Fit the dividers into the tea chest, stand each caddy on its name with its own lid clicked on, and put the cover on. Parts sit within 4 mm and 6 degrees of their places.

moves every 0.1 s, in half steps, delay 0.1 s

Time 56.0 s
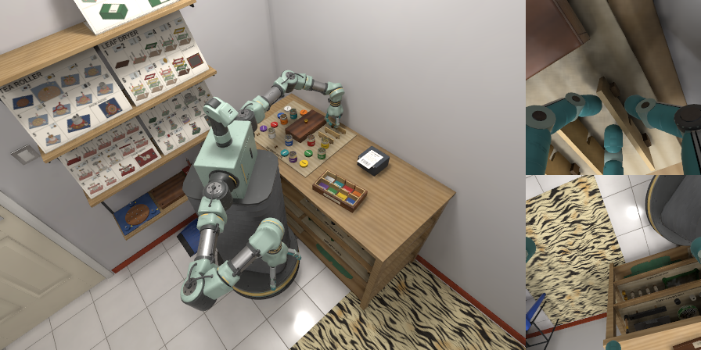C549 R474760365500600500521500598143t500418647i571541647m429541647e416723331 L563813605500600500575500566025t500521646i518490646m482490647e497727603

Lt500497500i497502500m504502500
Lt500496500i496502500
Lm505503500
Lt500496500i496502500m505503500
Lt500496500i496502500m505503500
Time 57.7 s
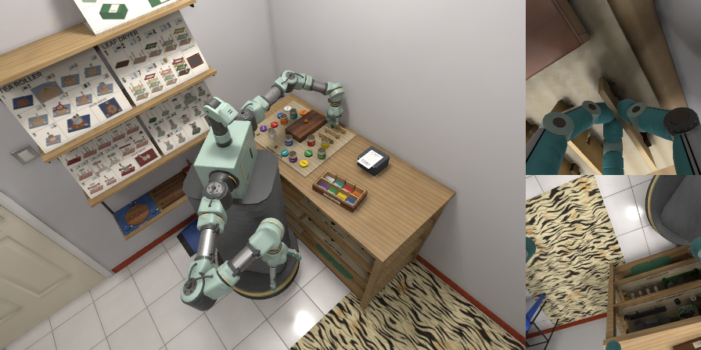C549 R474760365500600500521500598143t500418647i571541647m429541647e416723331 L563813605500600500575500566001t500512646i505496646m494496645e497727603

L492428467502514501500i484510488
L487420436501526503500
L482434405501538503500
L478452383502546505500e505468493
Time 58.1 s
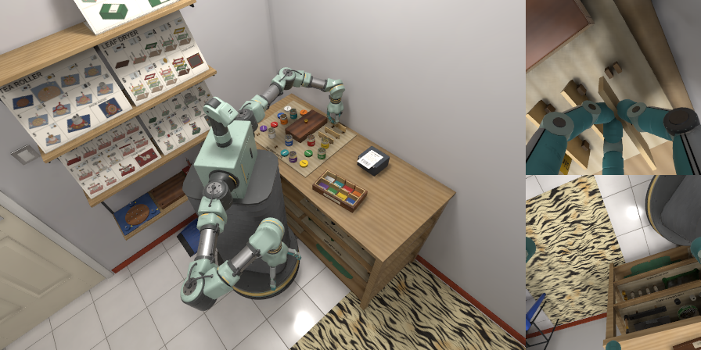C549 R474760365500600500521500598143t500418647i571541647m429541647e416723331 L562804600500600500580500560001t500512646i505496646m494496645e495724604

L476474372502550505500
L476486367502552505500
L475492365500554504500
L474496367500554504500
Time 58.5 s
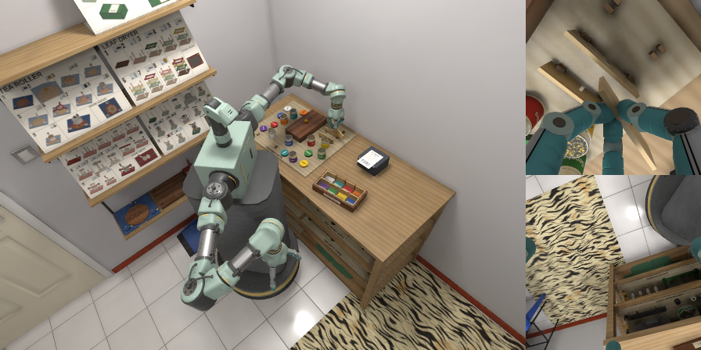C549 R474760365500600500521500598143t500418647i571541647m429541647e416723331 L559799579498600502594501534001t500512646i505496646m494496645e497719602

L475496365500554506500
L475498365500554506500
L475498365500554506500
L475498365498554506500
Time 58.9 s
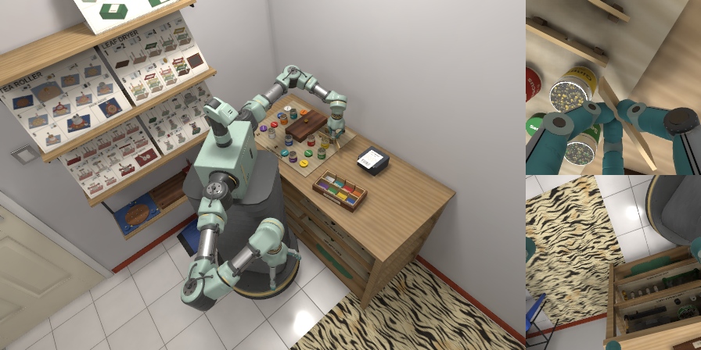C549 R474760365500600500521500598143t500418647i571541647m429541647e416723331 L556799561496600504599504510001t500512646i505496646m494496645e502718598

L475498365498552506500e564484433
L474496367498552506500
L474496367498552506500
L474498367498554506500
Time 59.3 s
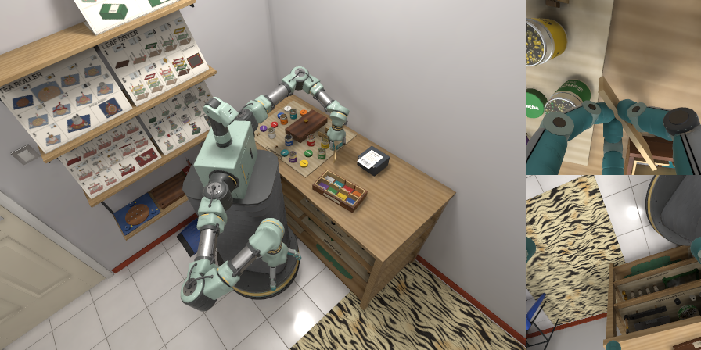C549 R474760364500600500521500598143t500418647i571541647m429541647e416723331 L552799540494600505598507482001t500512646i505496646m494496645e511716589

L477498365497554507500
L477498365497554507500
L476498367497552507500
L474498371497552507500
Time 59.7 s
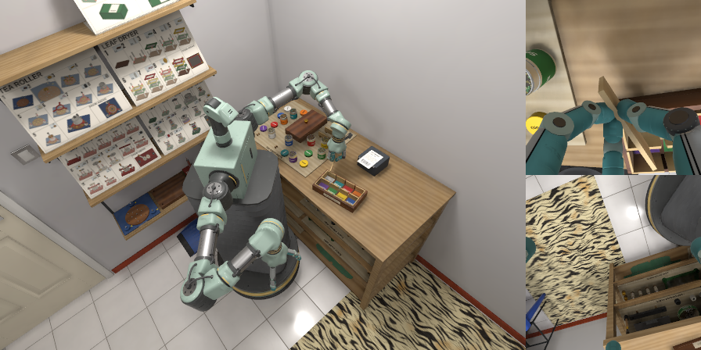C549 R474760364500600500521500598143t500418647i571541647m429541647e416723331 L549799520492599506589510455001t500512646i505496646m494496645e521715576

L477500385498546506500
L480500406498538506500
L486500438499524504500
L492500467
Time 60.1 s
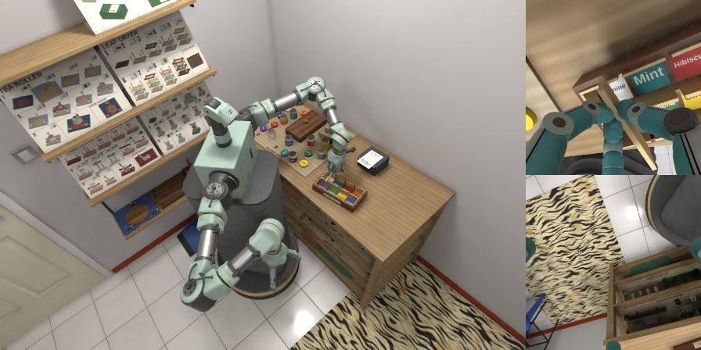C549 R474760364500600500521500598143t500418647i571541647m429541647e416723331 L546799502490599507575512435001t500512646i505496646m494496645e528714561

L496498488497506501500
hold
hold
hold
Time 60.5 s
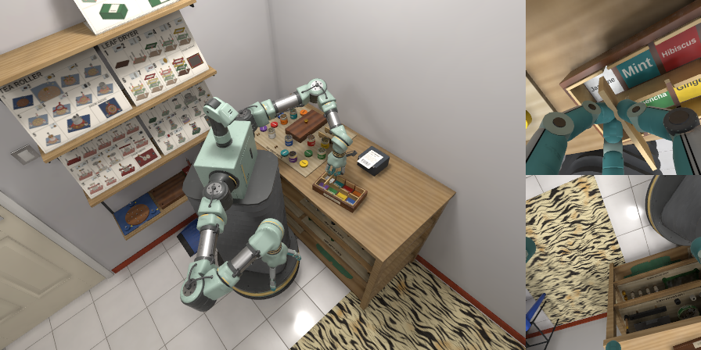C549 R474760364500600500521500598143t500418647i571541647m429541647e416723331 L545800499489599507573513432001t500512646i505496646m494496645e530715557

L499508504499500497500
L500518506
L499524508499498497500
L500522506
L500516504
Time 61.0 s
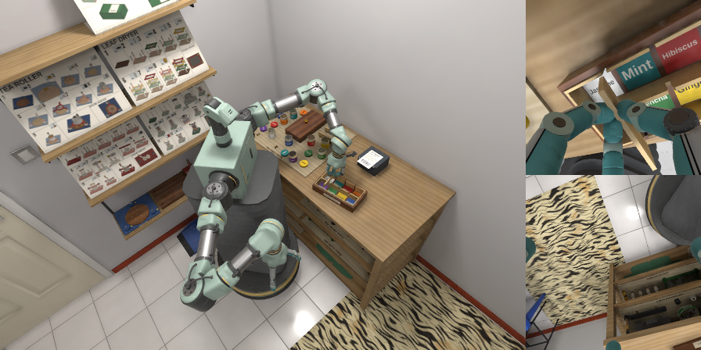C549 R474760364500600500521500598143t500418647i571541647m429541647e416723331 L545802500490599506573512432001t500512646i505496646m494496645e530716558

L499512502
L500506500
L501504498
L503504499
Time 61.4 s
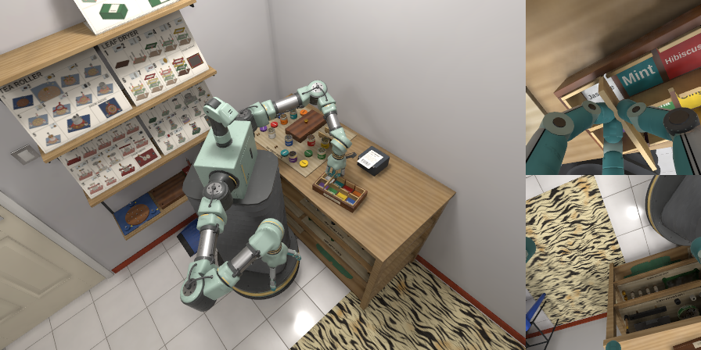C549 R474760364500600500521500598143t500418647i571541647m429541647e416723331 L546804500491599506573511433001t500512646i505496646m494496645e530718558

L503504499499500497500
L499506502496502490500
L494506504493502480500
L489504506490502472500
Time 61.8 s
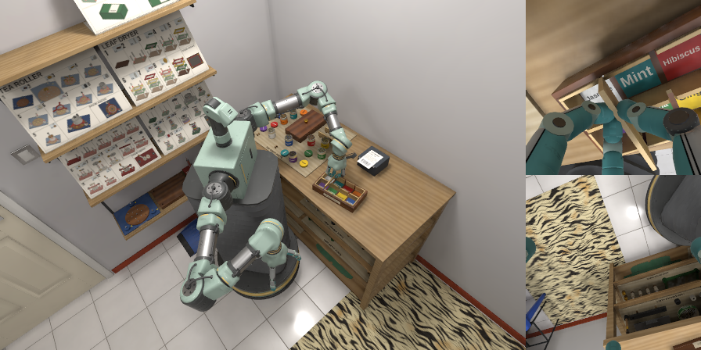C549 R474760364500600500521500598143t500418647i571541647m429541647e416723331 L546805500492599506573510433001t500512646i505496646m494496645e530718558

L484502507489500470500e487494532
L485500505491500475500e490496524
L488500502
L492498499
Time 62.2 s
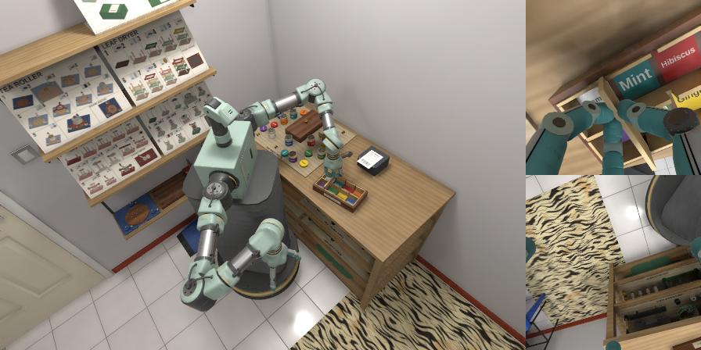C549 R474760364500600500521500598143t500418647i571541647m429541647e416723331 L545806500506600501573496432001t500512646i505496646m494496645e528718562

L494500500498500499500
L499508504493500506500
L501514507489500511500
L503514508489500511500
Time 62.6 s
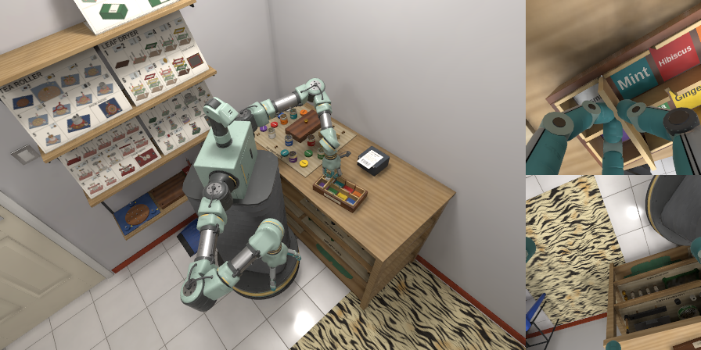C549 R474760364500600500521500598143t500418647i571541647m429541647e416723331 L544806500508600499573493432001t500512646i505496646m494496645e528718563

hold
hold
hold
L497498501498500499500
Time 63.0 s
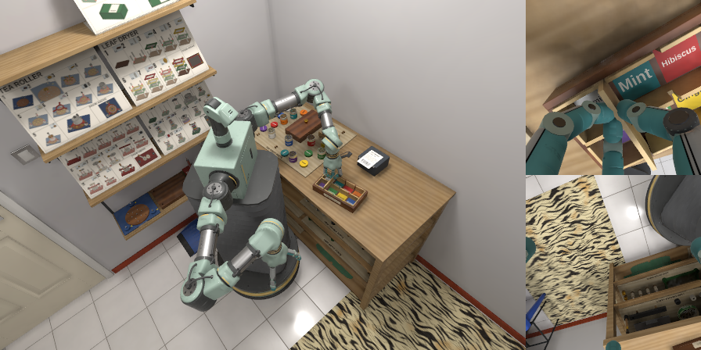C549 R474760364500600500521500598143t500418647i571541647m429541647e416723331 L545808500504600495574494432001t500512646i505496646m494496645e527721566

hold
hold
L499508502
L499518502
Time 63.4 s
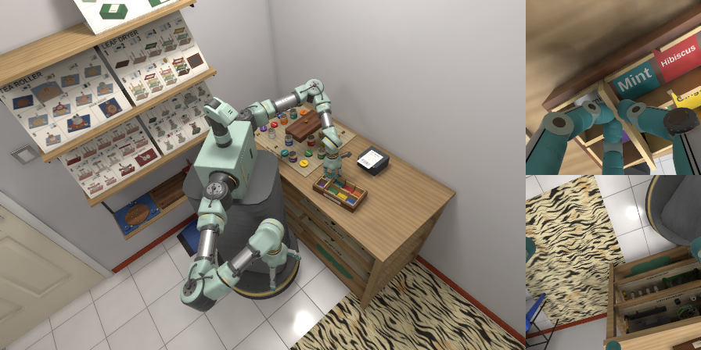C549 R474760364500600500521500598143t500418647i571541647m429541647e416723331 L545808500504600494574493433001t500512646i505496646m494496645e527721566

L499522502499500502500
L499520502
hold
L499506502
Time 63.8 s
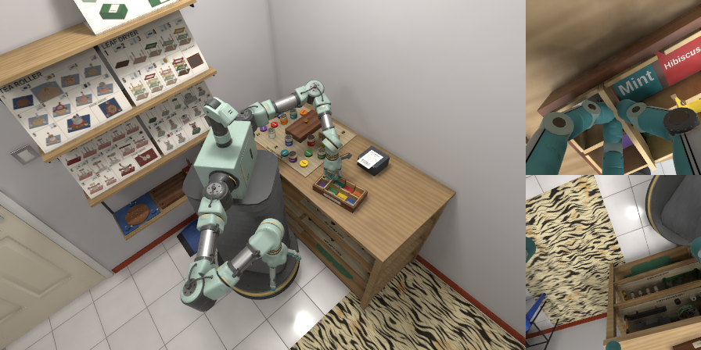C549 R474760364500600500521500598143t500418647i571541647m429541647e416723331 L545811500503600494574494433001t500512646i505496646m494496645e527723566

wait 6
L499498504
hold
hold
Lt500493497i491505495m509505495
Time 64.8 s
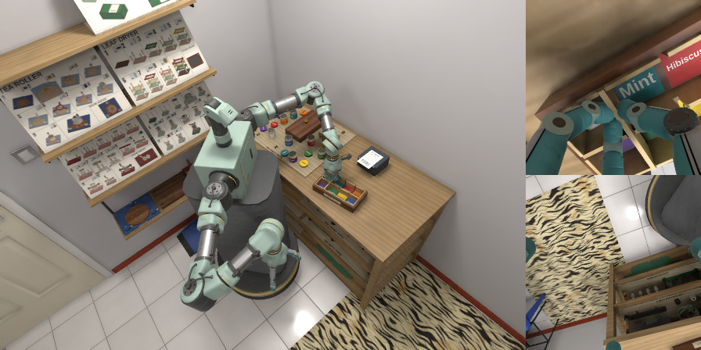C549 R474760364500600500521500598143t500418647i571541647m429541647e416723331 L545812500503600494574494433001t500512646i505496646m494496645e527723566

Lt500499500i499500500m501500500
Lt500501500i501499500m499499500
Lt500502499i502499499m498499499
Lt500504499i503499499m497499499
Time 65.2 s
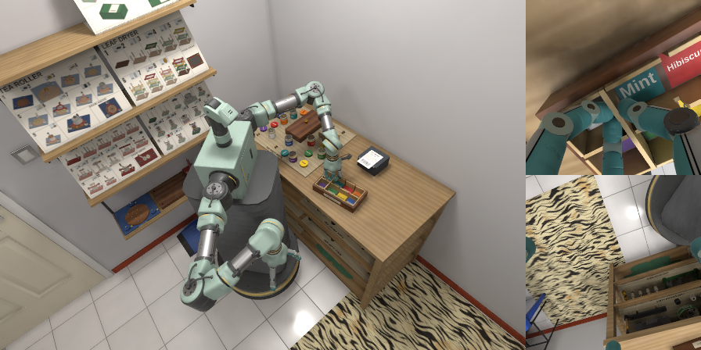C549 R474760364500600500521500598143t500418647i571541647m429541647e416723331 L545812500503600494574494433004t500513647i506495647m493495646e527723566

Lt500505500i507497500m494497500
Lm494497501
Lt500501501i506497501m495498501
Lt500499501i506497502m497499501
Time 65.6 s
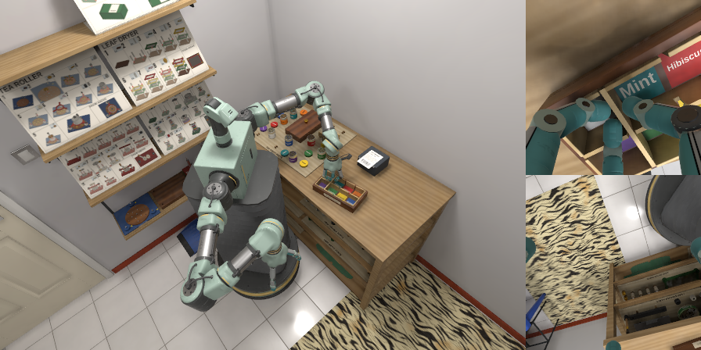C549 R474760364500600500521500598143t500418647i571541647m429541647e416723331 L545812500503600494574494433014t500518646i510493645m488492646e527723566

L499498504i507497502
L499484504t500499500i507497502
L499460504i508497502m498499500
L500438517500492500500
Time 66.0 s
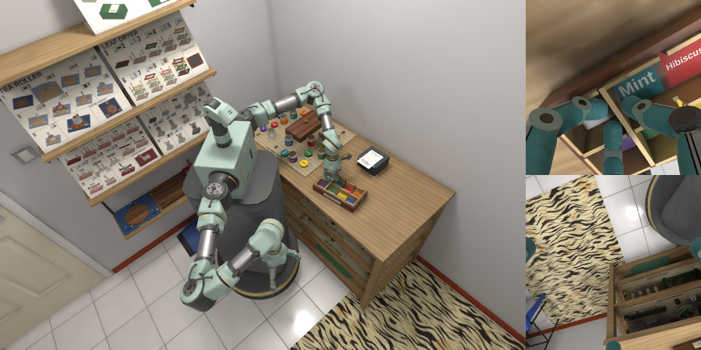C549 R474760364500600500521500598143t500418647i571541647m429541647e416723331 L545812500503600494574494432017t500518647i513492646m486492646e527723566

L501422541500482500500i502500501m499500500
L503430572499470502500i498501500
L505450599501458503500i497501499
L506472614500452504500
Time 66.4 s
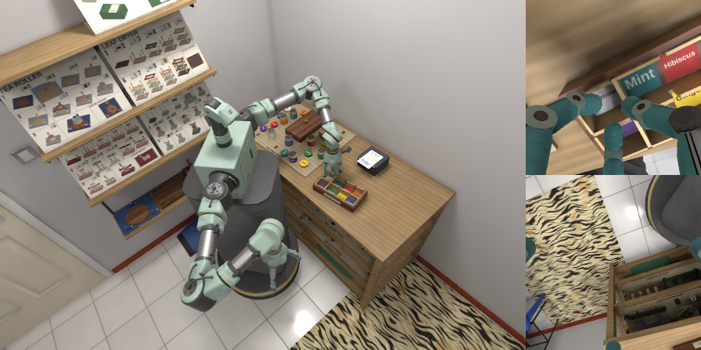C549 R474760364500600500521500598143t500418647i571541647m429541647e416723331 L545802505504600494578494438021t500517647i518490647m485491646e524718571

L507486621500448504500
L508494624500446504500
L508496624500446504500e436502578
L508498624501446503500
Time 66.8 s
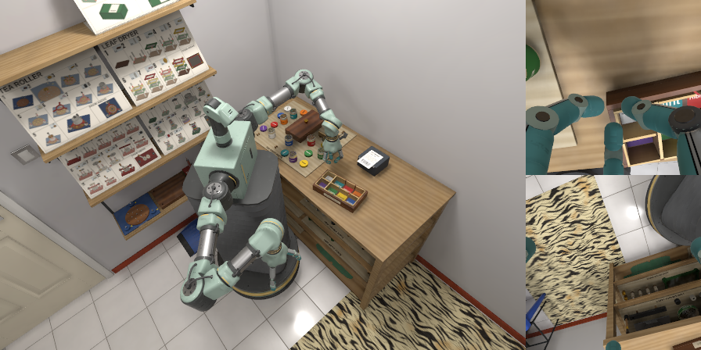C549 R474760364500600500521500598143t500418647i571541647m429541647e416723331 L547799522503600495592496460020t500517647i516491646m484491646e515717585

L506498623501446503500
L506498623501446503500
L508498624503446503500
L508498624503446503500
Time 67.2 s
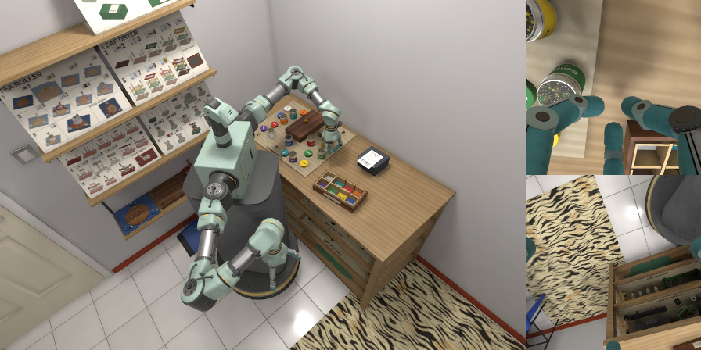C549 R474760364500600500521500598143t500418647i571541647m429541647e416723331 L548799541502600496599497487020t500517647i516491646m485491646e505718596

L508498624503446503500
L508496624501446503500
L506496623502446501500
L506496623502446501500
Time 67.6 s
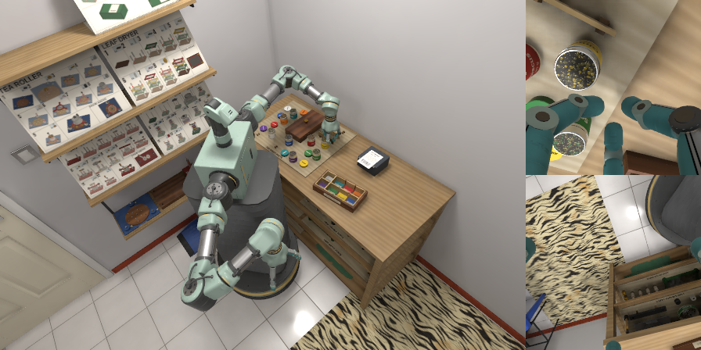C549 R474760365500600500521500598143t500418647i571541647m429541647e416723331 L550799560501600497599499516020t500517647i516491646m485491646e496720604

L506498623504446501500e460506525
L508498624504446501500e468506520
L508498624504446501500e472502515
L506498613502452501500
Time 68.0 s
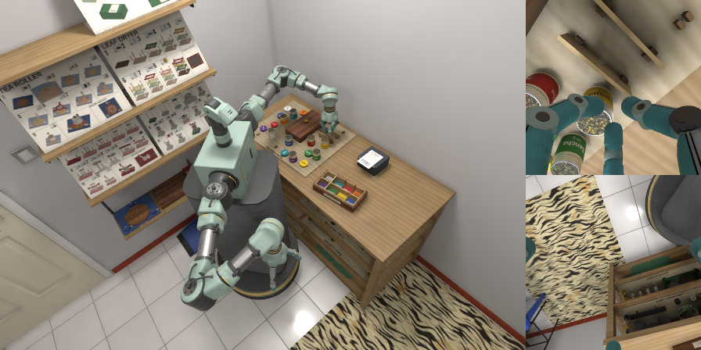C549 R474760365500600500521500598143t500418647i571541647m429541647e416723331 L551798578501600499590500543020t500517647i516491646m485491646e488722608

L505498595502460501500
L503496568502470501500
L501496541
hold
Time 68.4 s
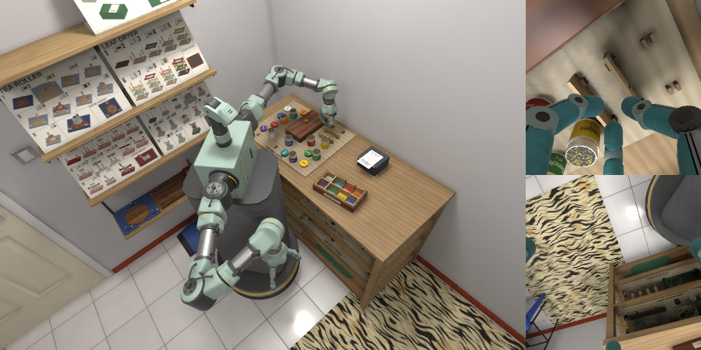C549 R474760365500600500521500598143t500418647i571541647m429541647e416723331 L552799594500600500578500563020t500517647i516491646m485491646e485723610

hold
hold
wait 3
L497496497
hold
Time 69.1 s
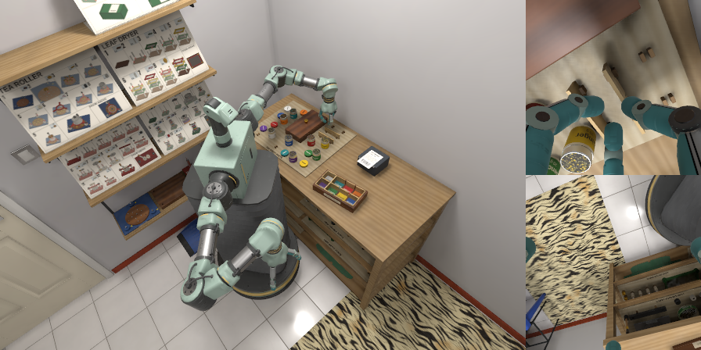C549 R474760365500600500521500598143t500418647i571541647m429541647e416723331 L552799597500600500576500565020t500517647i516491646m485491646e485723610

hold
hold
hold
L498518499t500503500i502499500m498498500
L501538498
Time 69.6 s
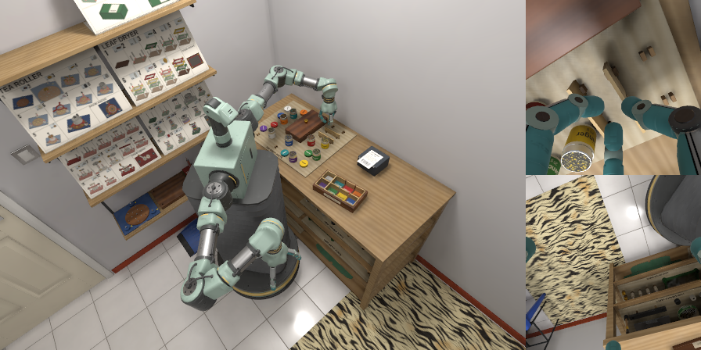C549 R474760365500600500521500598143t500418647i571541647m429541647e416723331 L552798596500600500576500565020t500517647i516491646m484491646e485723610

L499558497
L500566500498500499500
L498564499
L497556501
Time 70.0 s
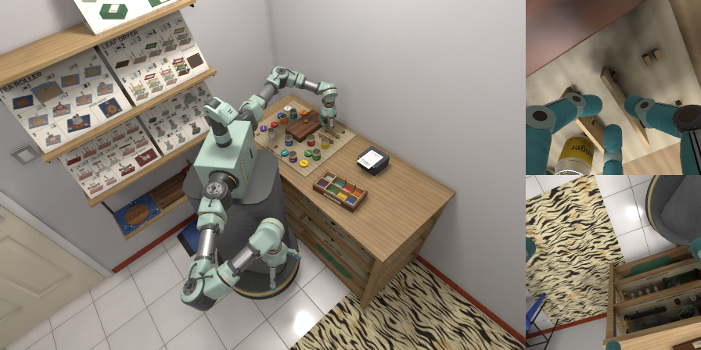C549 R474760365500600500521500598143t500418647i571541647m429541647e416723331 L552807596500600500576500565025t500520647i518490646m483490646e487724609

L498538499
hold
L498506499
hold
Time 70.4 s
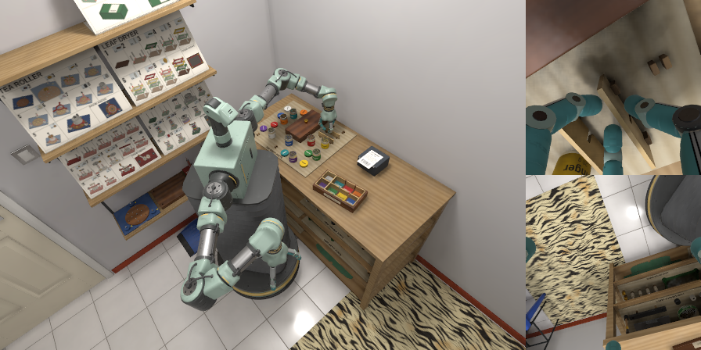C549 R474760365500600500521500598143t500418647i571541647m429541647e416723331 L553813596500600499576500565025t500520647i518490646m483489646e488726609

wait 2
Lt500495500i496502500m504503500
hold
Lt500495500i496502500
Lt500495500i496502500m504503500
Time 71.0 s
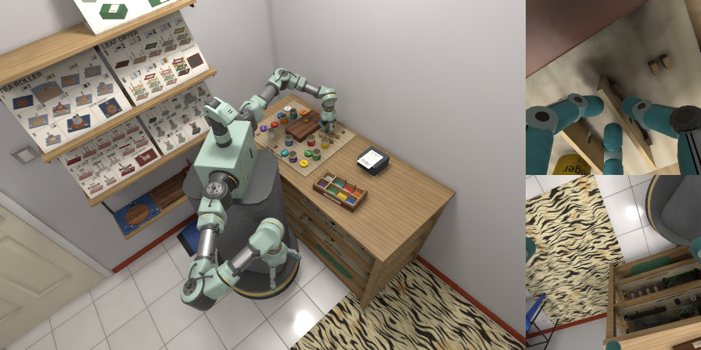C549 R474760365500600500521500598143t500418647i571541647m429541647e416723331 L552813596500600499576500565019t500517647i515491646m485491647e488727609

Lt500495500i496502500m504502500
Lt500495500i496503500m504502500
Lt500499500i496503500m505503500
Li496503500m500501500
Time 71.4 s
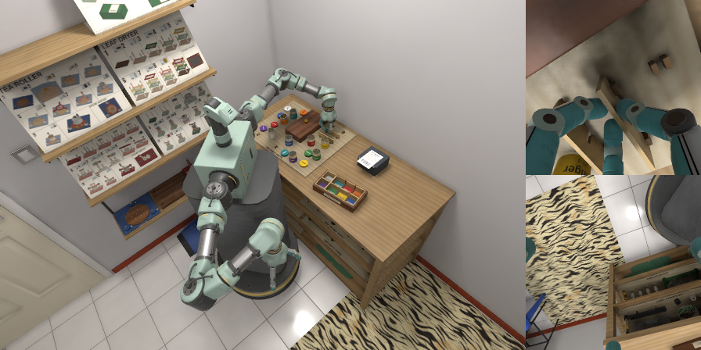C549 R474760365500600500521500598143t500418647i571541647m429541647e416723331 L552813596500600499576500565010t500512647i511493647m489493647e488727609

Li495503499m499500499
Li495504499
Lt500497499i498502499m502502499
Lt500491496i493506495m509506496
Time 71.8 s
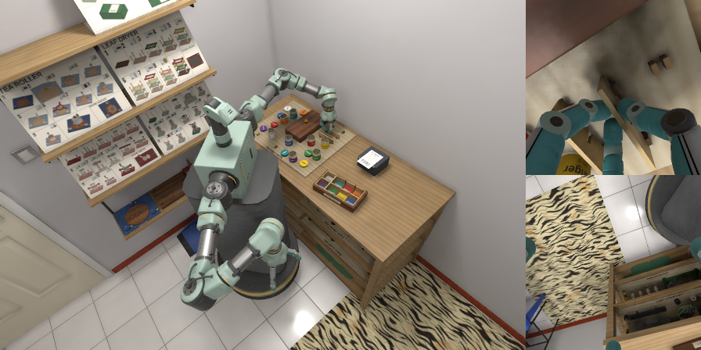C549 R474760365500600500521500598143t500418647i571541647m429541647e416723331 L552813596500600499576500565007t500513648i508495647m489493646e488727609

Lt500485492i486509490m516509491
Lt500483490i483512487m518511488
L498484499m515510490
L498462499m514510490
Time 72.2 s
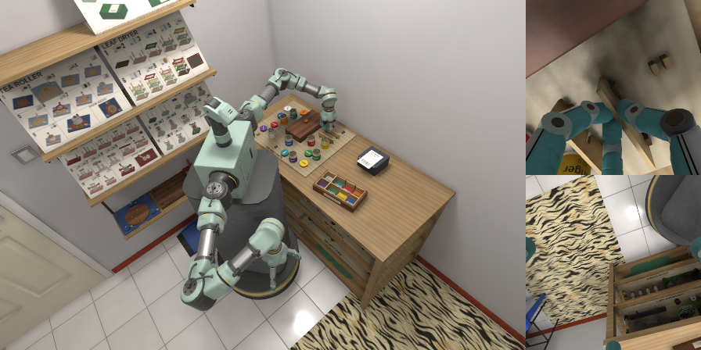C549 R474760365500600500521500598143t500418647i571541647m429541647e416723331 L552813596500600499576500565002t500511647i506495646m494495645e488727609

L499434491500502500500i485512488
L499412476502508501500t500485492m513511491
L499408450501520503500
L501422418501532503500i484511488m515510489e520468487
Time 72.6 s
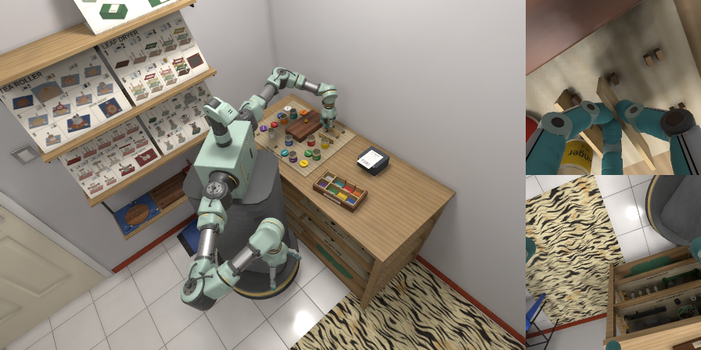C549 R474760365500600500521500598143t500418647i571541647m429541647e416723331 L553806595500600500576500565001t500511646i505495646m494495645e487725609

L502444393502542505500
L502468378502548505500
L502482372502550505500
L500492371500550504500
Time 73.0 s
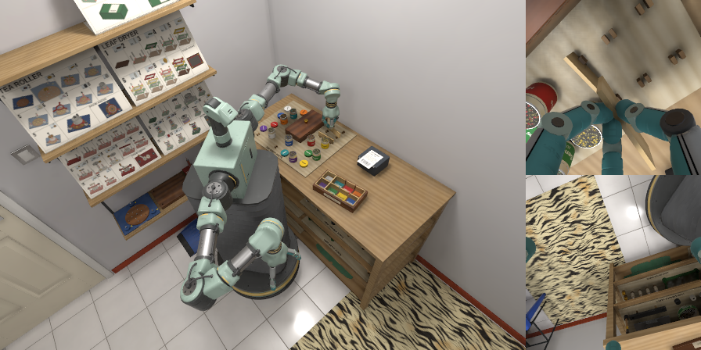C549 R474760365500600500521500598143t500418647i571541647m429541647e416723331 L553797581499600501587501549001t500511647i505495646m494495645e491720607

L500496371500552504500
L500496371500552504500
L503498370500552504500
L503498370500552504500
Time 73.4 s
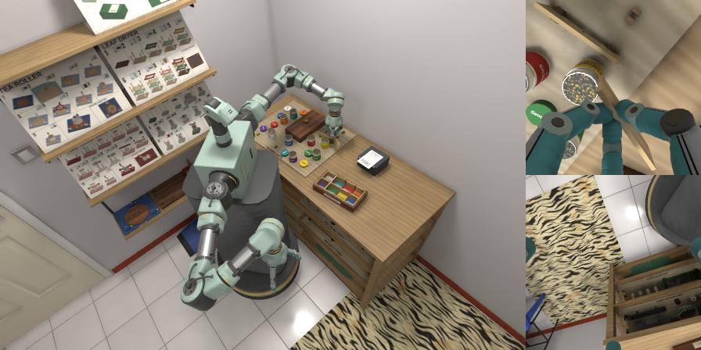C549 R474760365500600500521500598143t500418647i571541647m429541647e416723331 L554796562497600502597503524001t500511647i505495646m494495645e500718600

L503498370500550504500e578484419
L503496370498550506500e576484414
L500498371498550506500e574484407
L500498371498552506500e571492404
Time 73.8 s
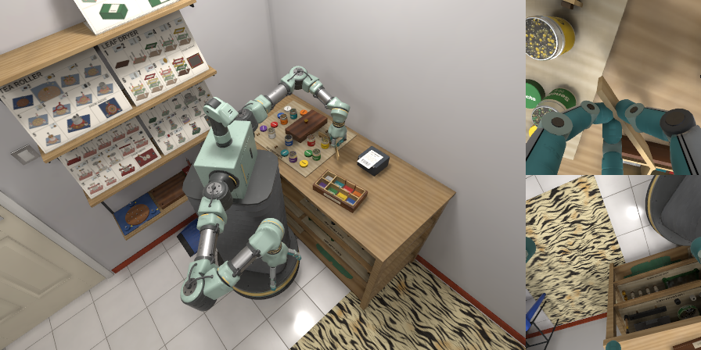C549 R474760364500600500521500598143t500418647i571541647m429541647e416723331 L555796542495600504600505498001t500511647i505495646m494495645e512716589

L500498371498552506500e566492400
L502498372498552506500
L502498372498550506500
L502496372498550506500
